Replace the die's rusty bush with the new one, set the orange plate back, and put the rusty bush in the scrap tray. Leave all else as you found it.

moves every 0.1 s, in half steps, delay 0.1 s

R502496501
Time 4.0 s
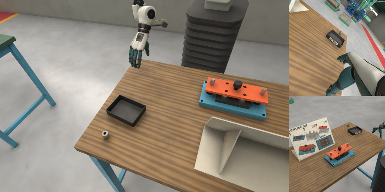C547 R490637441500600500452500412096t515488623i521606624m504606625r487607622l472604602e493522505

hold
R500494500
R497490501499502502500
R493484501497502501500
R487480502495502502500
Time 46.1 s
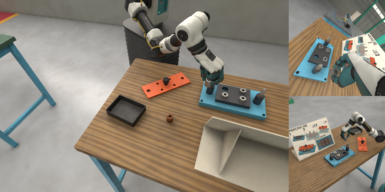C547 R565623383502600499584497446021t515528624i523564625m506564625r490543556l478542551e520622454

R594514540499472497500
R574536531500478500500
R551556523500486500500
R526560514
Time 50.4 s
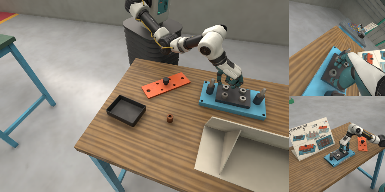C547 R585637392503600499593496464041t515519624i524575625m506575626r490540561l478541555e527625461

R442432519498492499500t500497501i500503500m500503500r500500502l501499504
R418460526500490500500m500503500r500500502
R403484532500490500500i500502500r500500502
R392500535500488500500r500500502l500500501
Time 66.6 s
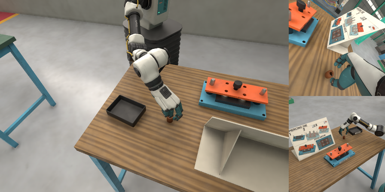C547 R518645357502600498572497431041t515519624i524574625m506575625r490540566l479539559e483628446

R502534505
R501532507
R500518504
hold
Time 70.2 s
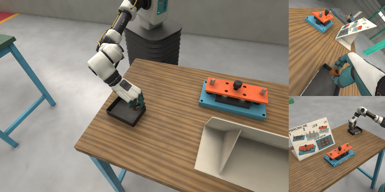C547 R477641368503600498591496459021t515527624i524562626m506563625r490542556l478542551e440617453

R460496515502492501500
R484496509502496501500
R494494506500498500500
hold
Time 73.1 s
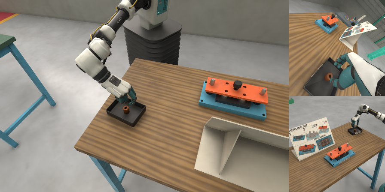C547 R473634373503600500593497464042t516518624i524575626m506575625r490540562l478540557e437613453

R545440526r500500502
R538462523r500500502
R524478518r500500502l500500501
R510488510r500500502
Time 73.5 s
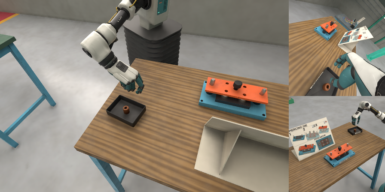C547 R481625377503600500593498464041t516518624i524574626m506575625r490540565l478540558e438613452

hold
Rl501499501
hold
hold
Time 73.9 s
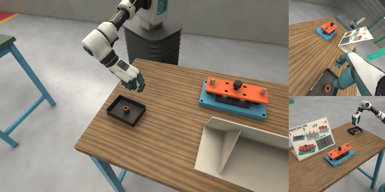C547 R481625377503600500593497464041t516518624i524574626m506575625r490540566l479539560e438613452

hold
hold
hold
hold
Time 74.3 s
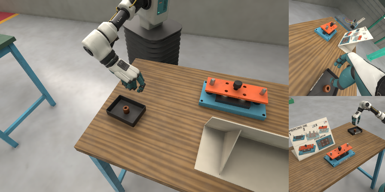C547 R481625377503600500593497464041t516518624i524574626m506575625r490540566l479539560e438613452

done
